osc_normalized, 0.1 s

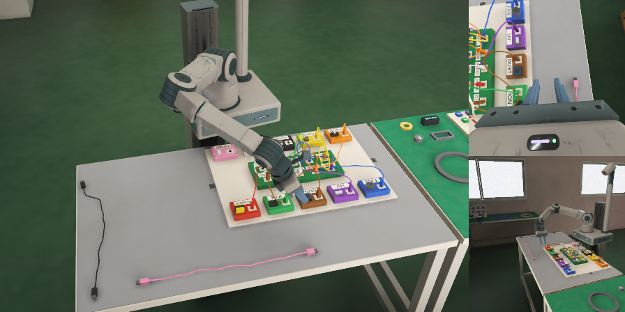R 654 53 157, 8 52 -85, 99 -14 0, 29. Base. Camera 1667 -583 1241, -73 29 -62, 37 93 0

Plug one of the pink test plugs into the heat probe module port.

[0.103, -0.093, -0.032, 0.089, -0.011, 0.002, 0.46, 0.000, 0.000, 0.000]
